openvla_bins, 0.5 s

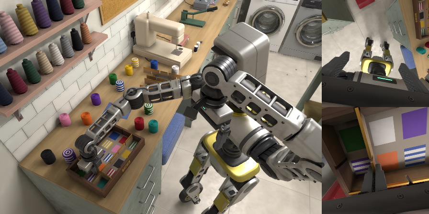R -302 294 1042, 0 70 71, 49 -62 61, 3. L 129 68 653, -1 70 71, -48 -63 61, 110. Base. Camera 993, 1 -70 -71

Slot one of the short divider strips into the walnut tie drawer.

128 126 126 128 127 129 61 128 128 128 128 128 128 255 128 128 128
